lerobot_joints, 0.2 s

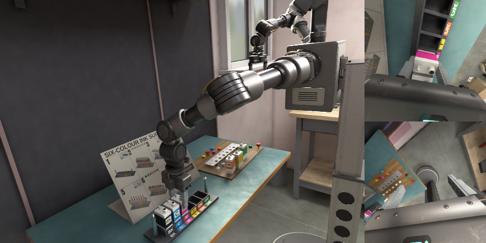R joints 145 38 -125 125 -68 35 -165, 420 -280 431, 0 -1 -100, -42 -91 0, 110. L joints 83 79 -115 78 -58 5 -3, 369 672 80, 0 0 -100, -100 7 0, 51. Torso joints 905. Base. Camera -133 1209 606, 61 -74 -28, -78 -61 -10
{"right_j1.pos": 144.7, "right_j2.pos": 37.6, "right_j3.pos": -125.3, "right_j4.pos": 124.7, "right_j5.pos": -68.2, "right_j6.pos": 34.9, "right_j7.pos": -164.6, "right_grip.pos": 100, "left_j1.pos": 83.0, "left_j2.pos": 78.5, "left_j3.pos": -115.2, "left_j4.pos": 77.7, "left_j5.pos": -58.2, "left_j6.pos": 5.0, "left_j7.pos": -3.2, "left_grip.pos": 46, "t1.pos": 904.7, "forward.pos": 0.0, "left.pos": 0.0, "turn_left.pos": 0.0}

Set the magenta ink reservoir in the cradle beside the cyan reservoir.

{"right_j1.pos": 144.7, "right_j2.pos": 37.6, "right_j3.pos": -125.3, "right_j4.pos": 124.7, "right_j5.pos": -68.2, "right_j6.pos": 34.9, "right_j7.pos": -164.6, "right_grip.pos": 100, "left_j1.pos": 82.9, "left_j2.pos": 78.5, "left_j3.pos": -115.2, "left_j4.pos": 77.6, "left_j5.pos": -58.2, "left_j6.pos": 5.1, "left_j7.pos": -2.9, "left_grip.pos": 39, "t1.pos": 904.7, "forward.pos": 0.2, "left.pos": 0.0, "turn_left.pos": 0.0}
